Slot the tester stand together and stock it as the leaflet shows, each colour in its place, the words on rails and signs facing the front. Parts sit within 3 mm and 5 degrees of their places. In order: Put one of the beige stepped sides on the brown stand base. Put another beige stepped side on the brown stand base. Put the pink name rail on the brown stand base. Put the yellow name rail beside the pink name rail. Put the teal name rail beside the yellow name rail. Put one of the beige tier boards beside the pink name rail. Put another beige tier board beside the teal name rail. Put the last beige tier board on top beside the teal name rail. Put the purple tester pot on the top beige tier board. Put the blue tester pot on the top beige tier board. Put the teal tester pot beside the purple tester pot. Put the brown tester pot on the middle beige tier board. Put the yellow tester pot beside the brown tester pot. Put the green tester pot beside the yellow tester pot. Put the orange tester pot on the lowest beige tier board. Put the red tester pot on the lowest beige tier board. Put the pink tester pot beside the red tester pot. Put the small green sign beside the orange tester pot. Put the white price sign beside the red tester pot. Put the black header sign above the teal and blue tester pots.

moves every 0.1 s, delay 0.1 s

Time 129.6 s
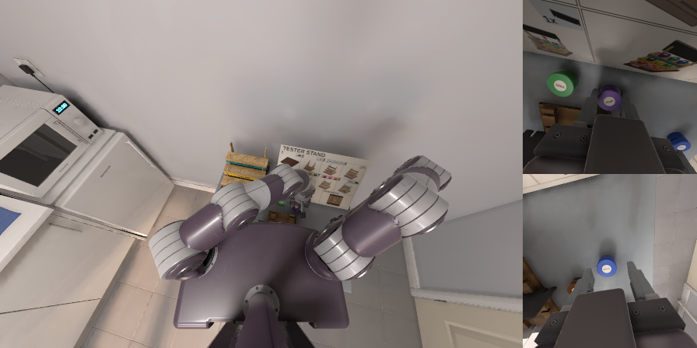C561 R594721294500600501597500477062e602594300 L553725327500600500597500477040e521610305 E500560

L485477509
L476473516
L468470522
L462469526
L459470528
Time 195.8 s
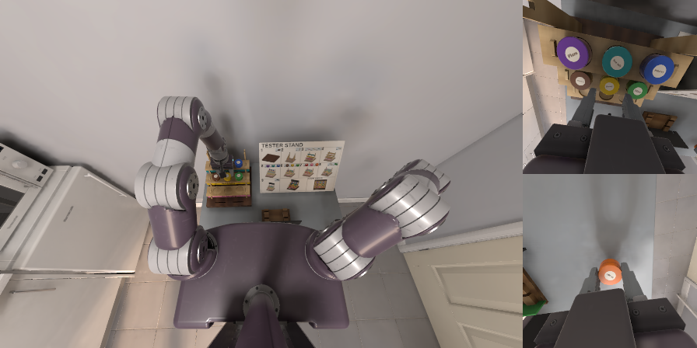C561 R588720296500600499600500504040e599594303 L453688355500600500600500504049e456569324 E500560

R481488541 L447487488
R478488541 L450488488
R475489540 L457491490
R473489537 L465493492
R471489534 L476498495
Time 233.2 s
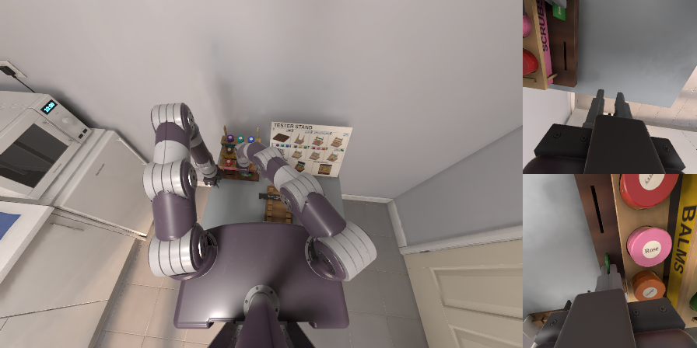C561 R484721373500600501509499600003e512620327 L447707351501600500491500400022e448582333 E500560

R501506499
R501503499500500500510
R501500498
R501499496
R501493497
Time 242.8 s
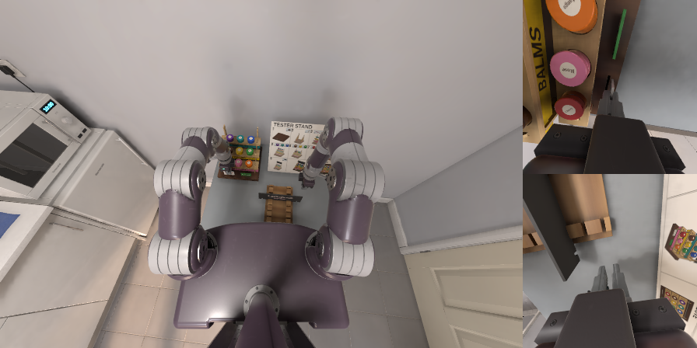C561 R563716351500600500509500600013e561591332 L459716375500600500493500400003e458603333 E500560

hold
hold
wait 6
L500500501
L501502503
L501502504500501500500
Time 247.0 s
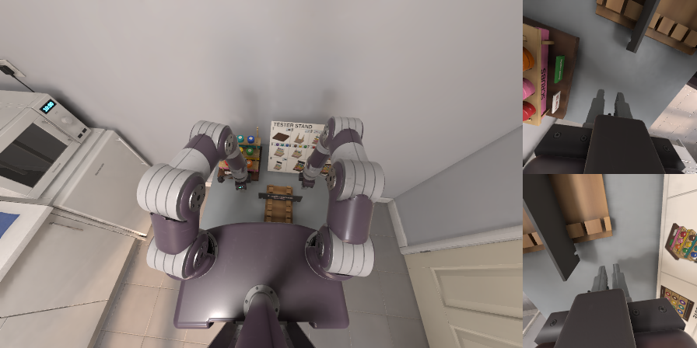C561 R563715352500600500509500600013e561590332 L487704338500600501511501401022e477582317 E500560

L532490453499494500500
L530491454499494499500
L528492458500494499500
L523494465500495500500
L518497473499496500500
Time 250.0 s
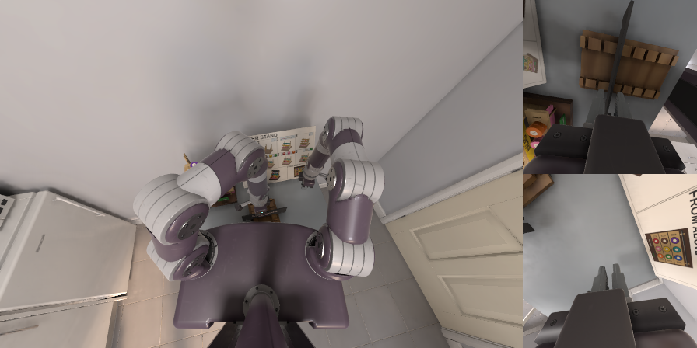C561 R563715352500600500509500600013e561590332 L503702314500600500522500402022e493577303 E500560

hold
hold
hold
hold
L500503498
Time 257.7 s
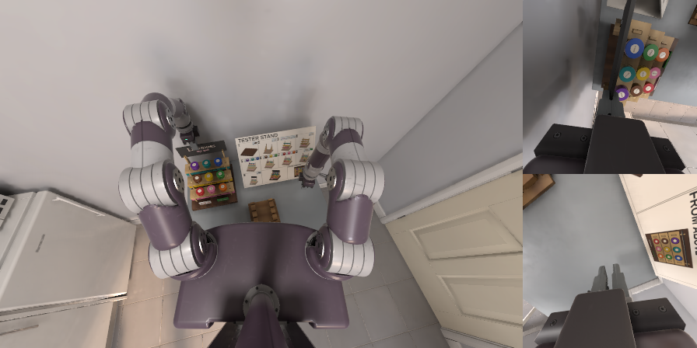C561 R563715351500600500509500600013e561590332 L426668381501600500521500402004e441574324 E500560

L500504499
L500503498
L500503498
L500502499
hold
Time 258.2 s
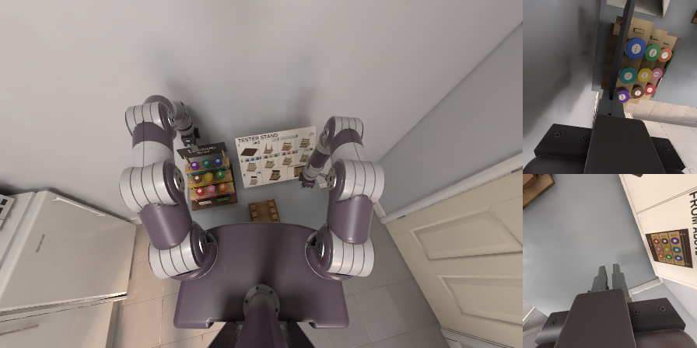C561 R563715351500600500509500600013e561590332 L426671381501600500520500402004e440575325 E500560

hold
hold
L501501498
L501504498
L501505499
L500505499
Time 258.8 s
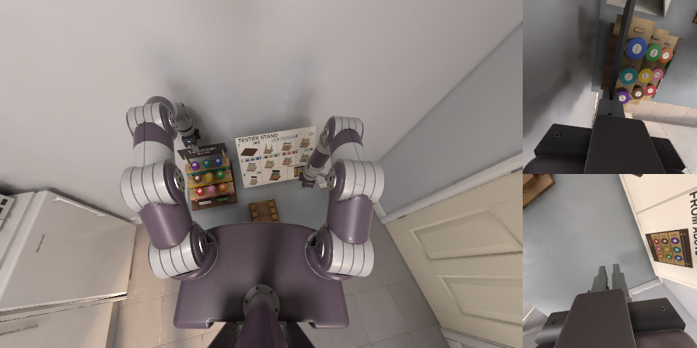C561 R563715351500600500509500600013e561590332 L426673381501600500521500402004e440576325 E500560

L500503499
L501502499500500500516
L501500499
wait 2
L500498499
L500493499
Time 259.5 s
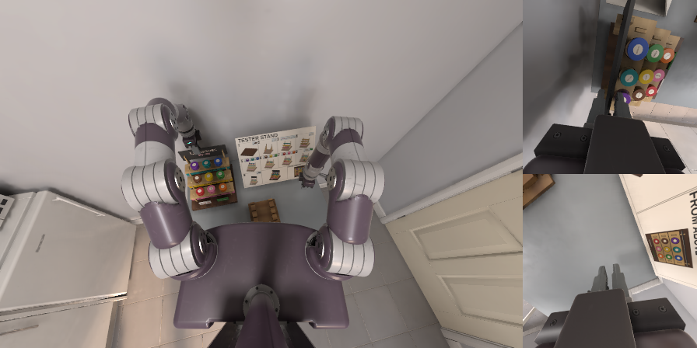C561 R563715351500600500509500600013e561590332 L426674381501600500520500402020e440577326 E500560

L500486498
L500478497
L500473495
L500479486
L497488475500500500540
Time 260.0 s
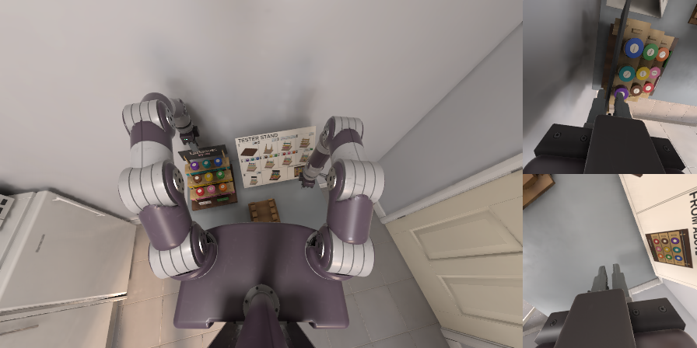C561 R563715351500600500509500600013e561590332 L426665380500600500520500402020e441570322 E500560

L488496466
L478499461
L470501461
L465502464
L464502471
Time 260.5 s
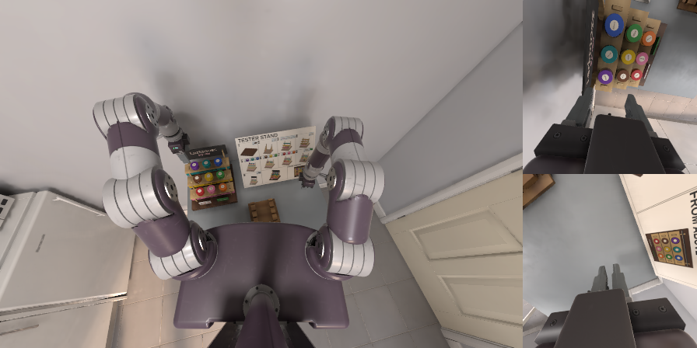C561 R563715352500600500509500600013e561590332 L416664363501600501520501402060e435562312 E500560

L465501478
L462501482
L459501483
L461501485
L467501488
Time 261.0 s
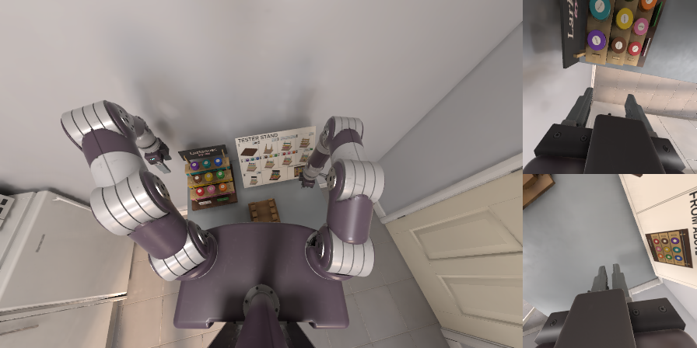C561 R563715352500600500509500600013e561590332 L394665352501600500520500402060e425564307 E500560

L477500492
L487499495
L494499497
hold
hold
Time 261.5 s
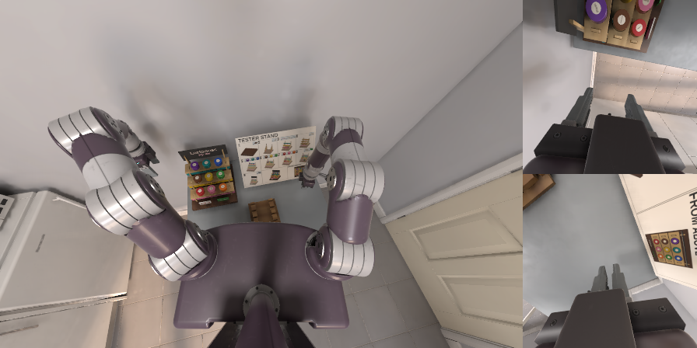C561 R563715352500600500509500600013e561590332 L387665349500600500520500402060e421565306 E500560

hold
R500499499500500500540
R500499499500500500540
R501500499500500500540
R501500499500500500511
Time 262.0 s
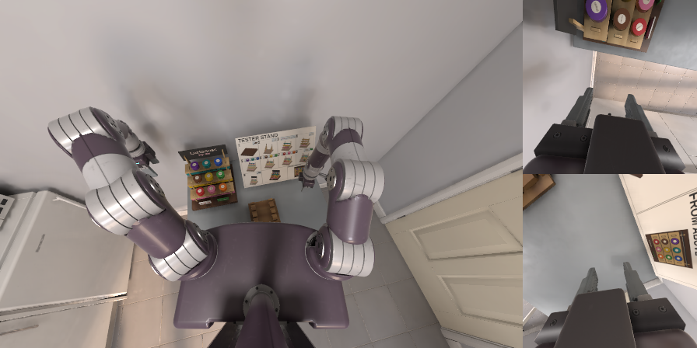C561 R563715352500600500509500600058e561590332 L387665349500600500520500402060e421565306 E500560

hold
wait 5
R502499499
hold
hold
R501500499
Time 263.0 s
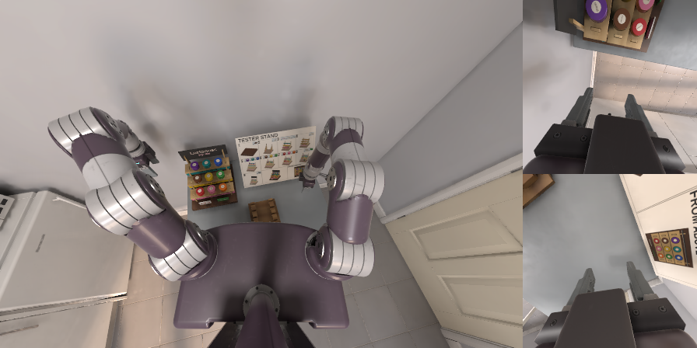C561 R564715352500600500509500600060e561590332 L387665349500600500520500402060e421565306 E500560

hold
hold
hold
hold
hold
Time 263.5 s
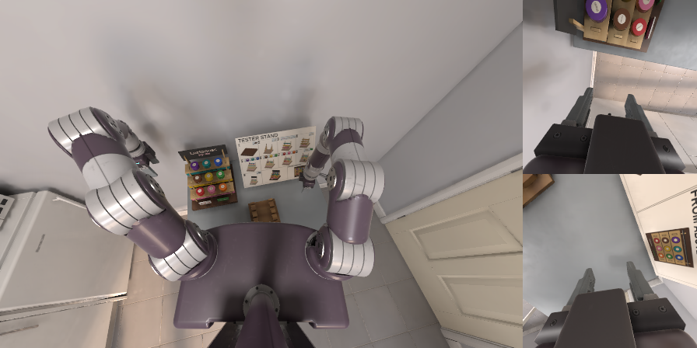C561 R564715352500600500509500600060e561591332 L387665349500600500520500402060e421565306 E500560

hold
hold
hold
hold
hold
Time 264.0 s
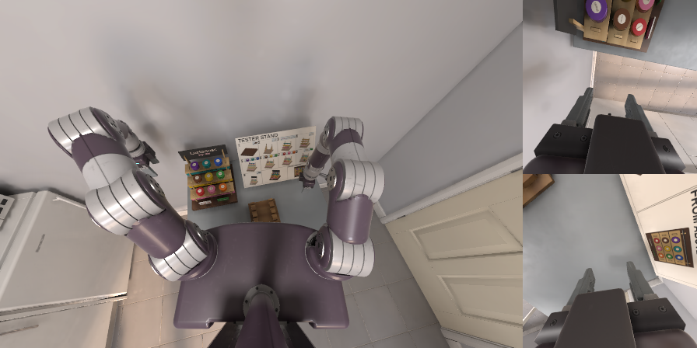C561 R564715352500600500509500600060e561591332 L387665349500600500520500402060e421565306 E500560

done
